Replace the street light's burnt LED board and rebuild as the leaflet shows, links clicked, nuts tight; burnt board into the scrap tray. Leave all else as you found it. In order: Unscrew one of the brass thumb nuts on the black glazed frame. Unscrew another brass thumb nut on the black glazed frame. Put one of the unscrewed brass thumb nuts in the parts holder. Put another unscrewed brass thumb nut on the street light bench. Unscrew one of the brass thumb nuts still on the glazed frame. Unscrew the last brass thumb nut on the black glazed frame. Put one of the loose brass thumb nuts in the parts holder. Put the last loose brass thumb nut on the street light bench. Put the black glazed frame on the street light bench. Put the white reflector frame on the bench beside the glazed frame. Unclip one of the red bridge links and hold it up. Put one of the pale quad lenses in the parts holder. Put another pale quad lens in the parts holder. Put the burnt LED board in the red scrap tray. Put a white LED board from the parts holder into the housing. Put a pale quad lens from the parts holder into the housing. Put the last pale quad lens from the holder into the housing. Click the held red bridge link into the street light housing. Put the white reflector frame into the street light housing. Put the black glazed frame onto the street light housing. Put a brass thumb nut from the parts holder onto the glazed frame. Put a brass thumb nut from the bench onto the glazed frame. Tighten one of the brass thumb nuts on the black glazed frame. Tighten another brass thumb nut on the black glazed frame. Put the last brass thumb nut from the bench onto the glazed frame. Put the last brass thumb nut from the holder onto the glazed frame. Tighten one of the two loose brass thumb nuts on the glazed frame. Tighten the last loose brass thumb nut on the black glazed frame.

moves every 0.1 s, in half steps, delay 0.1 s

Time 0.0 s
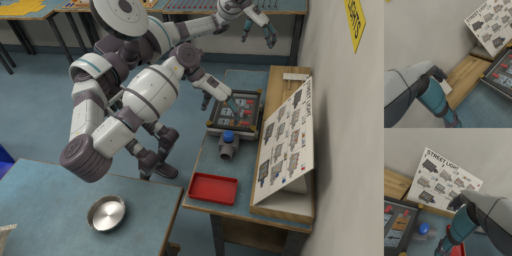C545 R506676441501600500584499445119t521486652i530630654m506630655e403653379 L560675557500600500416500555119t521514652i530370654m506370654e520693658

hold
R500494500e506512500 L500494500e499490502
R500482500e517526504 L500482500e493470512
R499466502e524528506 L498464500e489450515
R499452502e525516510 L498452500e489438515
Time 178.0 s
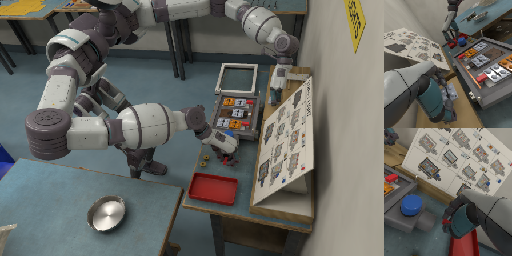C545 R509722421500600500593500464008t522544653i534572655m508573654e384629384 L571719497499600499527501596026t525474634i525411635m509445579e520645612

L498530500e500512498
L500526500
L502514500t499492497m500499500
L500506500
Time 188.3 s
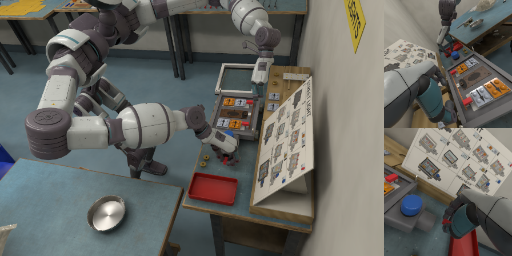C545 R509721421500600499593500464008t522544653i533572655m509572654e385629384 L551708498501600498526501596029t524477634i525408635m508446593e518634623

L452554465498500500500e505518480
L482566486e504532491
L497556497e503532495
L502532501e501518498
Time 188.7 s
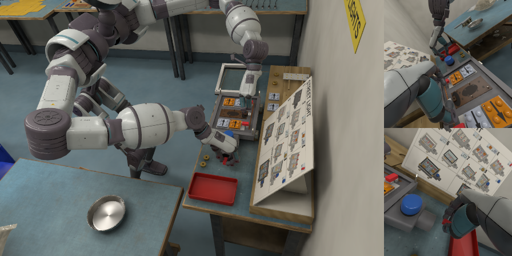C545 R508721421500600500593500464008t522544653i533572655m509572654e385629384 L537717487500600498527502596029t524477634i525408635m508446593e519636618

L500514502
hold
hold
hold
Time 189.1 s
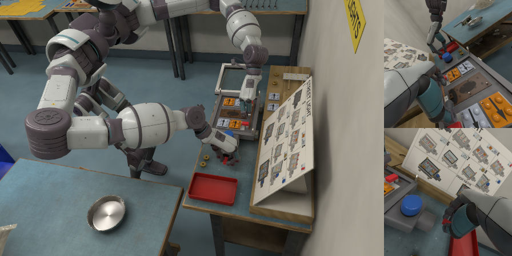C545 R508721421500600499593500464008t522544653i533572655m509572654e385629384 L537722487500600498526502596029t524477634i525408635m508446593e520638618

L500506500t500497500i500503500
L500514500t500493500i500506500
L500518500t500490500i501509500
L500516500t500490500i501505500
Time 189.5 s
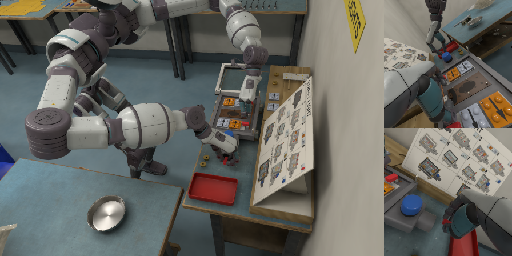C545 R508721421500600499593500464008t522544653i533572655m509572654e385629384 L537723487500600498526502596025t524474634i525410635m508446593e520639618

L500512500t500492500i501505500
L500512500t500503500i500501500
L500512500t500504499i500504499m500500498
L500514500i500503500m500499500
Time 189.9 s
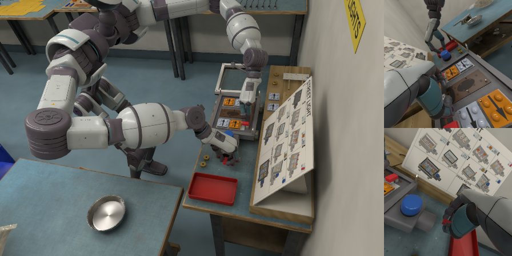C545 R508721421500600499593500464008t522544653i533572655m509572654e385629384 L537726487500600498527502596013t524465634i526417635m508446593e520641617

L500510500t500497500m500500501
L500508500t500496500m500500501
L500506500t500496500
L500506500t500501500i500501500
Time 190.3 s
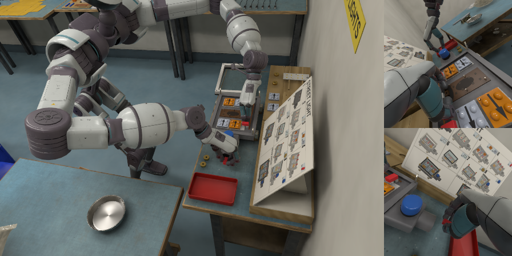C545 R509721421500600499593500464008t522544653i533572655m509572654e385629384 L537728487500600498527502596013t524466633i526420635m508446593e520642617

Lt500499499i500504499m500500498
Lt501496498i501506498m500501496
Lt501494498i501506498
Lt501494499m500500496
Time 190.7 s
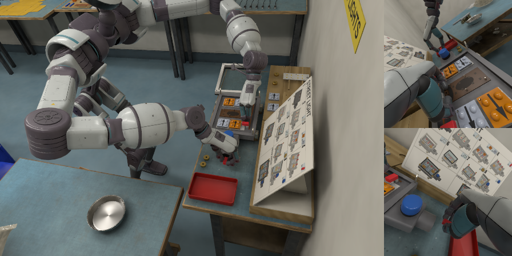C545 R508721421500600499593500464008t522544653i533572655m509572654e385629384 L537729487500600497527502596009t524464632i526423634m509446591e520643617

Lt500495499i501505499m500500496
Lt501492498i502509497m500500496
Lt501488495i502512494m500500496
Lm500500496
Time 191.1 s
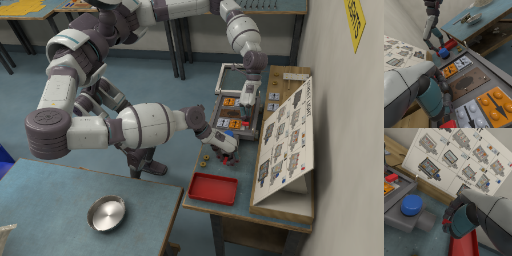C545 R508721421500600499593500464008t522544653i533572655m509572654e385629384 L537729487500600498527502596002t525459631i527427633m509446586e520643617

Lt501485494i502515493m500500496
Li503515493m500500496
Lm500499497
L500500500i503515492
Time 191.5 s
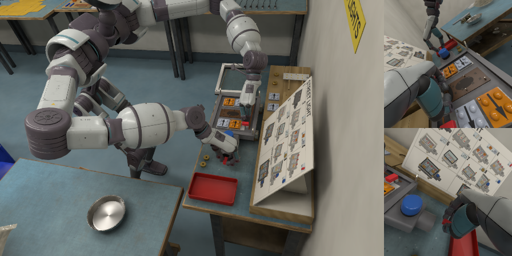C545 R508721421500600499593500464008t522544653i533572655m509572654e385629384 L537729487500600498527502596002t525459632i527427634m509446582e520642617

L498488500e500488500
L496474501e499480504
L496462501498500500500m500499499e498478509
L493462504
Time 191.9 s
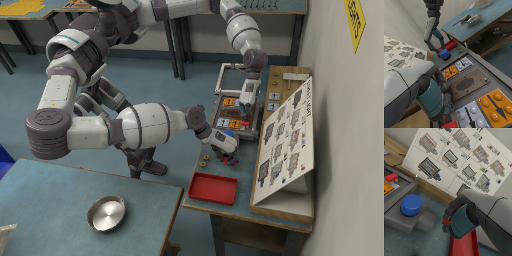C545 R509721421500600500593500464008t522544653i533572655m509572654e385629384 L537726487500600498526502596002t524459633i527428635m509445579e520640617

L492460502
L494462501
L496462501
L502464500
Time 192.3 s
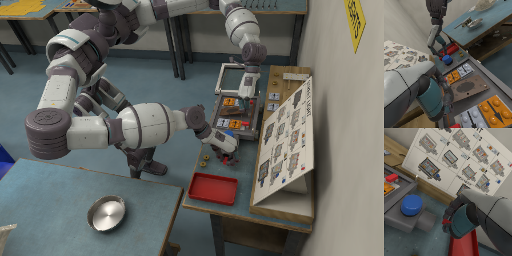C545 R508721421500600499593500464008t522544653i533572655m509572654e385629384 L535718488500600497526503596002t524459633i527428635m509444579e519637620

L513482495500496502500e501484489
Ri498486495 L523506492502492501500e502494485
L521524493e503510487
L513532495500496500500e501514496
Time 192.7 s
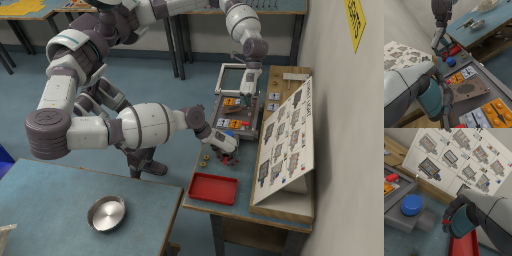C545 R508721421500600499593500464008t522544653i533572655m509572654e385629384 L538714487499600498524503597002t524459633i527428635m509444579e519634619

L508538498498496500500e502514493
L506534499500496498500e500512500
L502530500t503484492e500514500
L500526500e500512500
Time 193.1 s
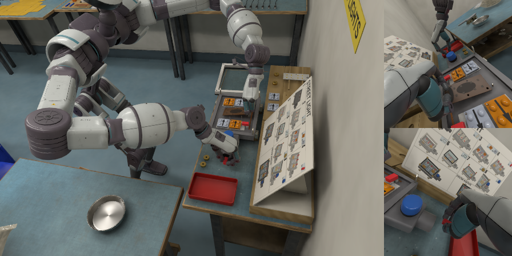C545 R508721421500600499593500464008t522544653i534572655m509573654e385629384 L540721486499600497521503598002t524459633i527428635m509444579e520637617

Le500506500
L500506500
hold
hold
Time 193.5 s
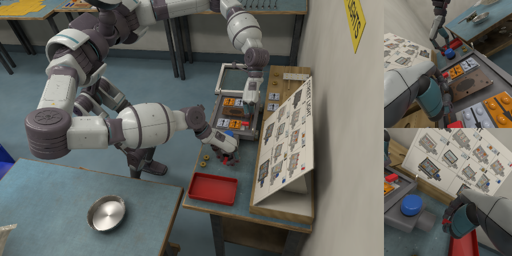C545 R509721421500600499593500464008t522544653i534572655m509573654e385628384 L540725486500600498521502598002t524459633i527428635m509444579e520639617

Lt502488495i502511494
Lt501496498i501504498
Lt500501500i500499500
hold
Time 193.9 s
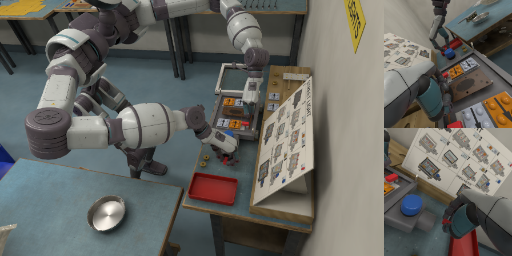C545 R508721421500600499593500464008t522544653i534572655m509573654e385628384 L540725486500600498521502598002t524459633i527428635m509444579e520639616

Lt500502500
L500502500i500498500
Lt500504500i499496500
Lt500504500i499494500m500501504
Li499495500m500500507
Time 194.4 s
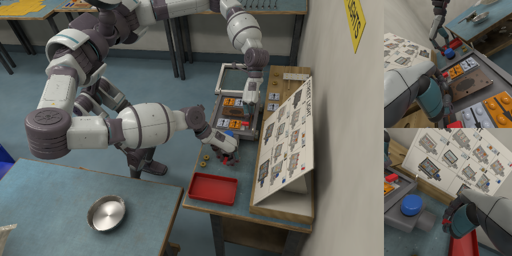C545 R508721421500600499593500464008t522544653i534572655m509573654e385628384 L540725486500600498521502598007t524462632i527425635m509444579e520639616

Lt500501501m500500507
Lm500500508
Lm500500506
Lm500501506
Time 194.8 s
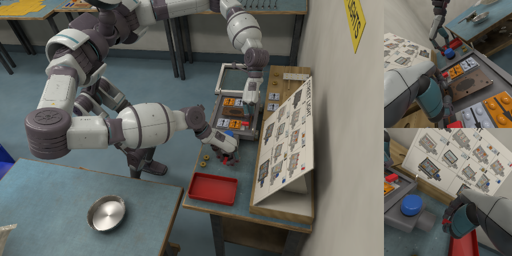C545 R508721421500600499593500464008t522544653i534572655m509573654e385628384 L540725486500600498521502598011t524464633i526421635m509445588e520639616

hold
hold
L500484500t501503500i500496500m500500501
L500466500t500507500i499493500
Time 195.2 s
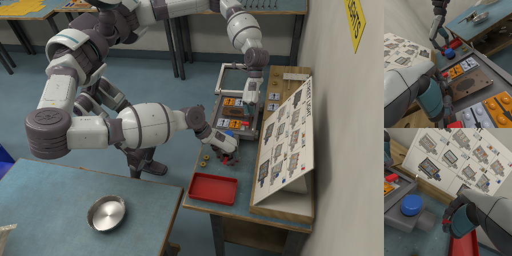C545 R508721421500600499593500464008t522544653i534572655m509573654e385628384 L540725486500600498521502598010t524464633i526421635m509446592e520639616

L496454501t501510501i499490500
L486454503500502500500t500511502i498489502e497474511
L469468510500504502500e496476516
L452486514500506502500e495482520
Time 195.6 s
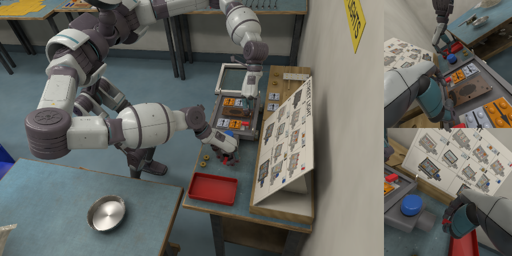C545 R508721421500600500593500464008t522544653i534572655m509573654e385629384 L539717487500600497521503598025t524473634i525411636m509446593e519635618

L444504516500506500500
L450512514500506500500
L467520510
L486524503
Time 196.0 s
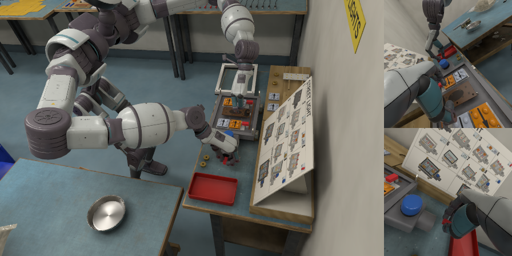C545 R508721421500600500593500464008t522544653i534572655m509573654e385628384 L527717490500600497525503597031t524477635i524406637m509446593e518633623

L498518500
L500508500500502500500
hold
hold
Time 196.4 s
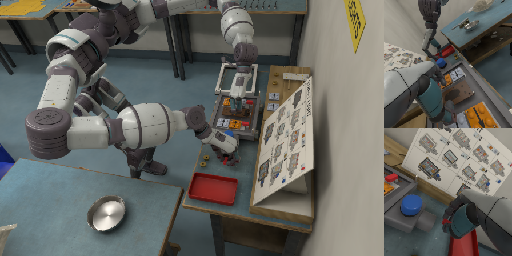C545 R509721421500600500593500464008t522544653i534572655m509573654e385628384 L527719490500600497526503596031t524477635i524406637m509446593e518635623

hold
hold
L500516500
L500528500e502512493
L500532500e502512493
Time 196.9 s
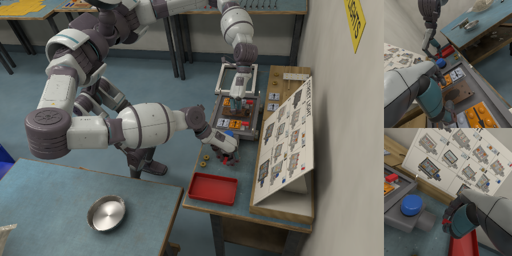C545 R508721421500600499593500464008t522544653i534572655m509573654e385628384 L527720490500600497526503596031t524477635i524406637m509446593e518635623

L501522498e501504496
L500512500
hold
hold
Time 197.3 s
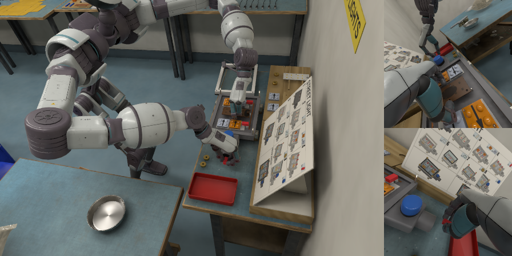C545 R509721421500600499593500464008t522544653i534572655m509573654e385628384 L527725490500600497526503596031t524477635i524406637m509446593e519637622

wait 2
Lt500497498i501503498
Lt500495498i501505498
hold
Lt500501501i500499500
Lt500498500i500502499m500500499
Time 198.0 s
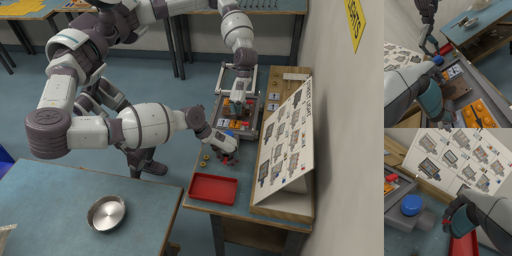C545 R508721421500600499593500464008t522544653i534572655m509573654e385628384 L527725490500600497526503596028t524475634i525408636m509446593e519637622

Lt500495500i500505499m500501496
Lt500495499
Li501505499m500500496
Li501506498m500500496
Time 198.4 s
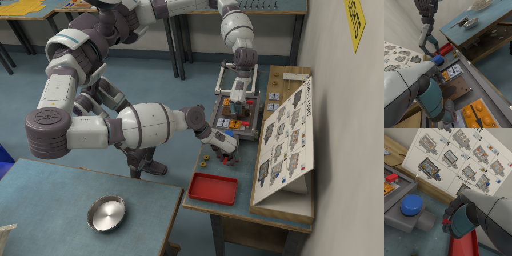C545 R508721421500600499593500464008t522544653i534572655m509573654e385628384 L527725490500600497526503596027t524475635i524408636m509446590e519637622

Lt500495499m500500496
Lm500500496
hold
Lm500500496
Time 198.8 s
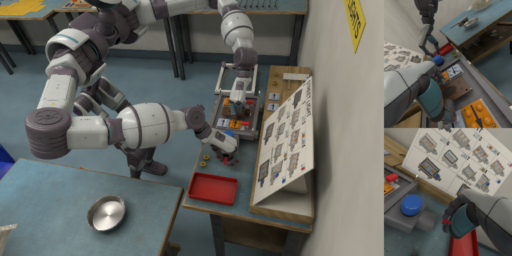C545 R508721421500600499593500464008t522544653i534572655m509573654e385628384 L527725490500600497526503596027t524475635i525409636m509446585e519637622

R500488498500502500500 L500494500
R498464499500508500500 L500484500
R488440486500514500500 L500470500m500499498
R473426466500522500500 L500460500t500496499i500504499
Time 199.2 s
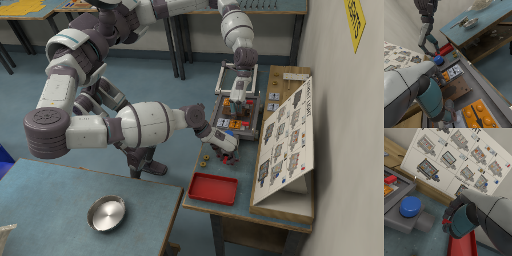C545 R508720420500600499593500463008t522544653i534572655m509573654e384627384 L527725490500600497526503596027t524475635i525409636m509446581e519636622

R456432441500526500500e438482491 L497442495501500498500t500498499i500502499m500499501e498462500
R439454420500526500500e421494489 L492420483501500496500e500446494
R429472406500524500500e409506490 L483420455502500493500m500500504
R424480403500524502500e409518492 L471448417504498493500
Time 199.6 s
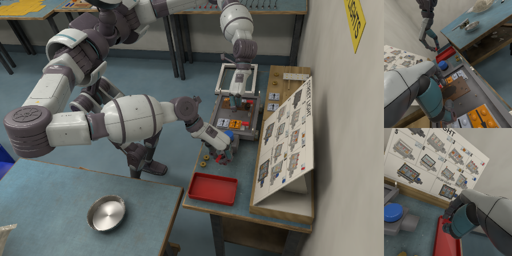C545 R502706412501600500586499448008t522544653i534572655m509573654e372625382 L527715490501600498526502596028t524475635i524409636m509445581e518629622

R426482403500524502500e412522495 L462478388504498493500m500500503
R430482402500524500500e413518499 L461494378502500493500
R428482402498524500500 L459502378502500493500
R427478407499524502500 L457500379500500494500e494478376
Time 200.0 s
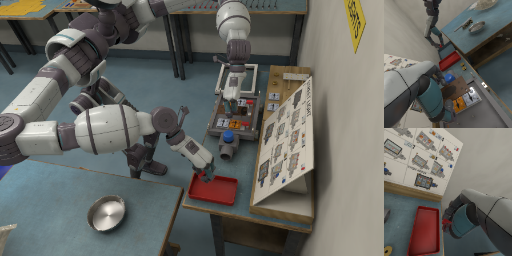C545 R484701389501600500574500432008t522544653i534572655m509573654e352629381 L519705469506600500526498597028t524475634i524409635m509445585e519620602

R430478410499524502500 L457498379500500492500
R436482415498522500500 L459498378500500492500
R447486429498518500500 L459500378500500492500e474486379
R460490446500514500500 L459502378500498492500e467488374
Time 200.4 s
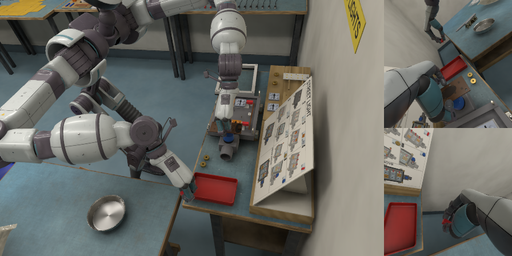C545 R469697371500600500561500421008t522544653i534572655m509573654e337634383 L511705444511599502526496597028t524475634i524408635m509445585e517617576

R476492469500510502500 L459500378500498492500e460494374
R491496488 L459500378500500492500e455502375
R500500498 L460510382502500491500e452518380
Re502498500 L462526388501500489500e459562395
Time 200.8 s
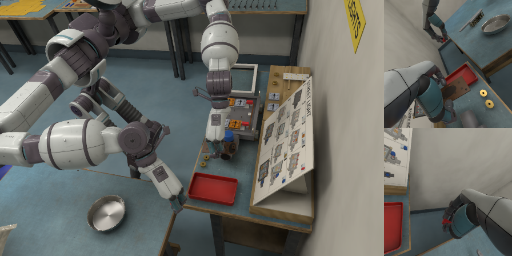C545 R463695363500600500555500417008t522544653i534572655m509573654e332636384 L502705419516599503525493597028t524475634i524408635m509445585e508616550

L470552413500500492500e476604421
L484582452500500492500e492622461
L498584484e501612489
L502568500499500494500e503586503
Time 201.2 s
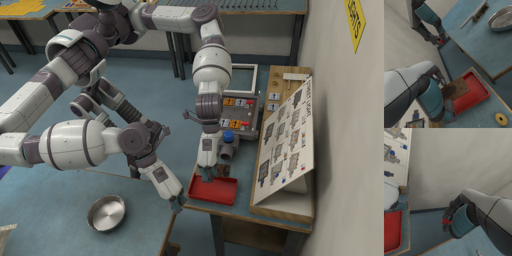C545 R462695363500600500555500417008t522544653i534572655m509573654e332636384 L496713401520598505525490596028t524475634i524408635m509445585e502634533

L500544502e501558506
hold
L500504500
hold
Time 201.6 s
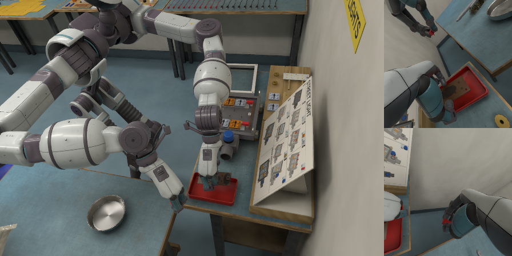C545 R463695363500600500555500417008t522544653i534572655m509573654e332636384 L495725400523597505524489596028t524475634i524408635m509445585e502647533

hold
hold
L496518501498500490500e501516506
L492534500495500481500e501534506
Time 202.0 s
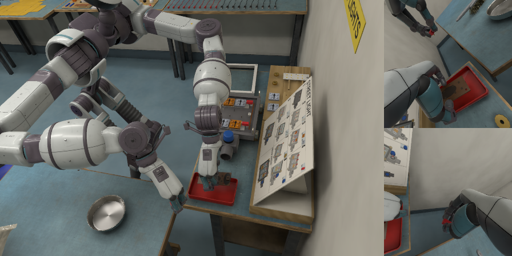C545 R463695363500600500555500417008t522544653i534572655m509573654e332636384 L496725401523597505524490596028t524475634i524408635m509445585e503647533

L490542500495500481500e500548506
L494536500496500484500e498550507
L496530501e497544505
L499524502e497538505
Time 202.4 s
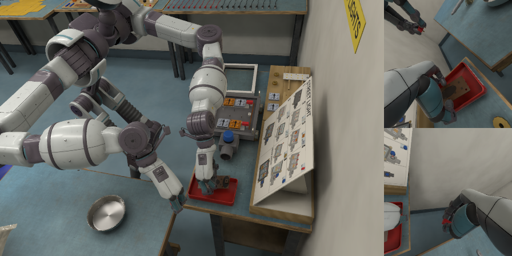C545 R463695363500600500555500417008t522544653i534572655m509573654e332636384 L495732400535594501523490597028t524475634i524408635m509445585e502656534

L500512500
L500504500
hold
hold
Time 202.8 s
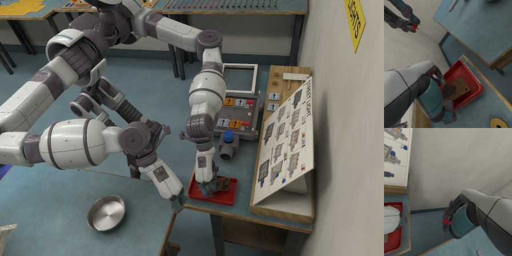C545 R463695363500600500555500417008t522544653i534572655m509573654e332636384 L494735400536593501523490597028t524475634i524408635m509445585e502661535

L500500500
Lt500499500i500501500
Lt500501500i500499500
hold
Lt500502500i500498500
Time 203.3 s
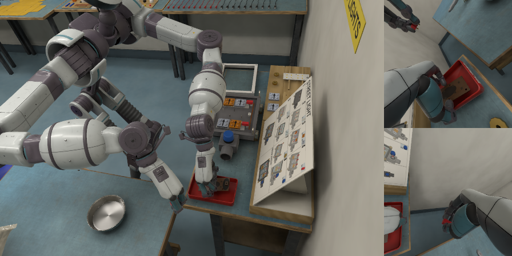C545 R463695363500600500555500417008t522544653i534572655m509573654e332636384 L494735400536593501523490597028t524475634i524408636m509445585e502661535

Lt499504504i499496505m500500503
Lt498504505i499496506m500501505
Lm500501506
Lt500502502
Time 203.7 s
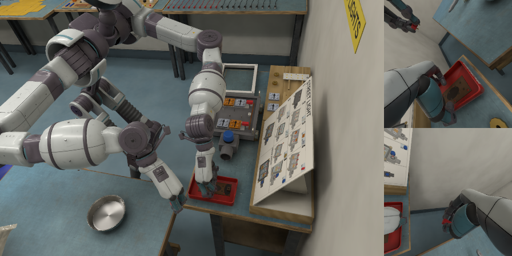C545 R463695363500600500555500417008t522544653i534572655m509573654e332636384 L494735400536593501523490597034t523479638i523404641m509446589e502661535

Lt500501502
Lt499501502
hold
Lt500502501
hold
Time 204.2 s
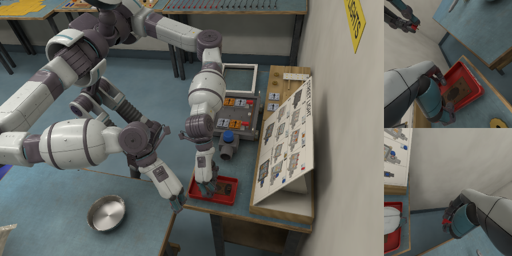C545 R463695363500600500555500417008t522544653i534572655m509573654e332636384 L494735400536593501523490597034t522479640i523404641m509446591e502661534

Lt501502500
L502500500t501500497i500502497m500500502
L502484501t501499499i500502500m500500501e501510506
L500462502t501495499i500505499m500500498e502514510
L500442500t501492499i501507499m500501496
L500426500499500502500t501500498i500499498m500500501
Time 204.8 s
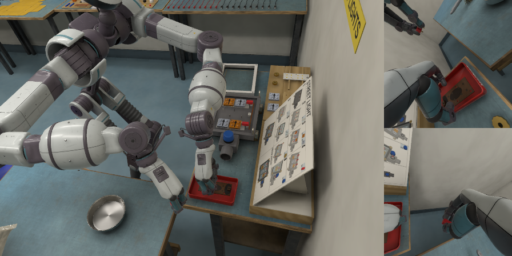C545 R463695363500600500555500417008t522544653i534572655m509573654e332636384 L494730401536593501523490597030t523477639i524407640m509446591e502662536

L502404500499500504500t500502500i500498500
R503500503 L505390505500500506500t500500499i500500499m500499500e513446509
R515504519500494500500 L527406534500500506500t500502500i500499500m500499501e526454539
R531508540500488500500 L552440569500500506500t500498499i500502499m500500499e540474570
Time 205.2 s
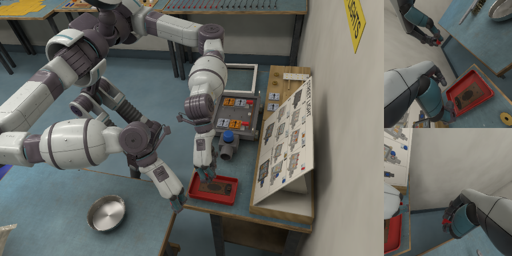C545 R463695363500600500555500417008t522544653i534572655m509573654e332636384 L495709401533594500524492597028t523476638i524408639m509446591e504654537

R549514566500484500500 L573474595500500508500t500502499i500498499m500500502e546494594
R564516585500480500500 L581492603500500508500e543506605
R573518593500476500500 L584500607500500508500t500502499i500498499e537512608
R573520595500474498500t506526490m498489496e575486494 L582504607e531512608
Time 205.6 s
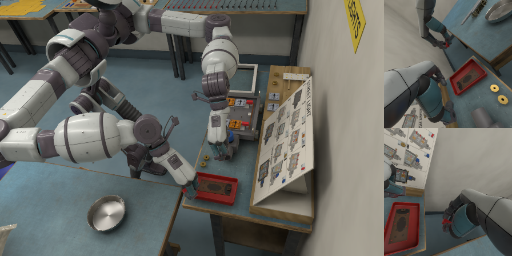C545 R475698378500600500566500425008t522544653i534572655m509573654e340633382 L510704420529596499524493597030t523477636i524407638m509446593e513651555

R573522595500474498500e579490495 L580504608501500506500e526512605
R574522597500474500500e584486500 L580504606500500508500e520510604
R574520597502474500500e589484503 L582502605500500508500e514510599
R574520597502474500500e590486506 L584502607500500508500e509510595
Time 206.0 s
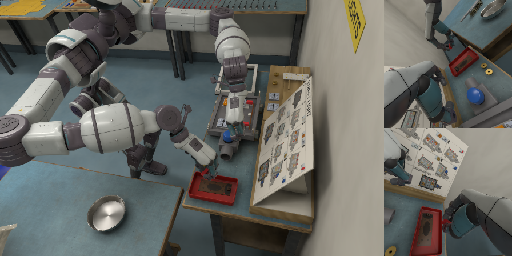C545 R490703398500600499579500439008t523544653i534572655m508572654e358629381 L527704442524597499524495597031t523478636i524406637m509446593e519654577

R571528596502474500500e591490508 L582504607502500508500e504512592
R568534590500474500500e589496511 L580502606501500506500e501508586
R552554567500474498500e568510510 L580500606500500506500e498504585
R533568541501476498500e540522504 L580500606500500508500
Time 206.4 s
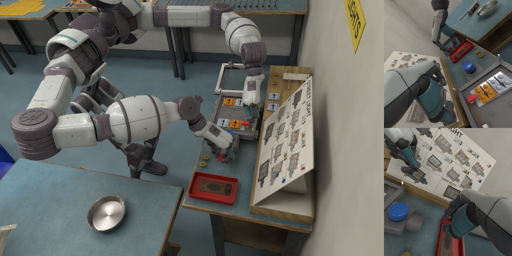C545 R506709417499600499589500455008t523544653i534572655m508572654e377627383 L544704464520598499525496597031t523478636i524406637m509446593e521656597

R513566517501484498500e521526501 L579500604
R503548503e506516499 L579500602501500506500
R499524496501498498500t504526490i498485494m500491496e501508498 L579500604500500506500
R498508499e498504499 L580500606500500508500
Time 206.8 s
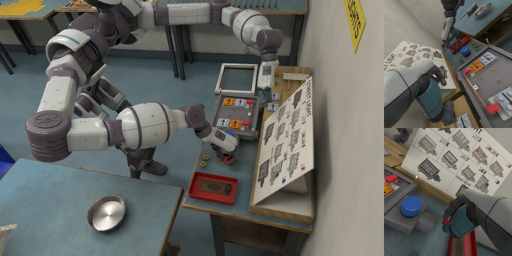C545 R509721421500600499593500463008t523544653i534572655m508572654e384631384 L561704486516599498525498597031t523478636i524406637m509446593e520657613

Re498502499 L580500606
L579500604501500506500
Ri497486495m499490495 L577502604501500506500
L579500604501500506500e497494519
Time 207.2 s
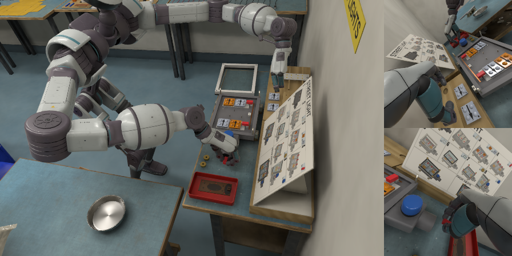C545 R508721421501600500593499464008t523544653i535572655m509572655e384631383 L576704506512599498525499597031t523478636i524406637m509446593e518658623

L579500604501500506500e497492513
L581498603500500506500e500492502
L579502604500500506500e504490493
L579502604501500506500
